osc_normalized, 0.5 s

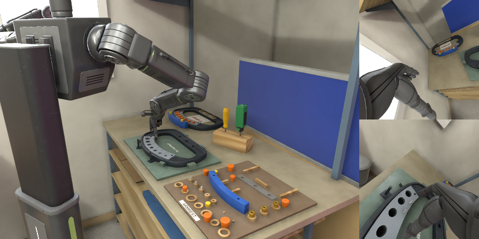R 474 1 94, 0 0 -100, 64 77 0, 81, tips 13 -10 103, 20 88 105, 5 89 105, -8 33 55, -18 33 50. L 383 402 488, 0 0 -100, -100 0 0, 81, tips 13 10 103, 18 -89 104, 3 -90 105, -11 -90 102, -24 -88 86. Base. Camera -530 -805 609, 79 52 -33, 54 -84 -2

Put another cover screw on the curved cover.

[-0.236, -0.429, 0.038, 0.008, 0.006, 0.311, -0.21, -0.003, 0.124, 0.005, -0.001, -0.090, 0.005, -0.002, -0.130, 0.002, 0.000, 0.000, 0.000, 0.000, 0.000, 0.000, 0.000, 0.000, 0.000, 0.000, 0.000, 0.000, -1.00, 0.000, 0.000, 0.000, 0.000, 0.000, 0.000, 0.000, 0.000, 0.000, 0.000, 0.000, 0.000, 0.000, 0.000, 0.000, 0.000, 0.000, 0.000]
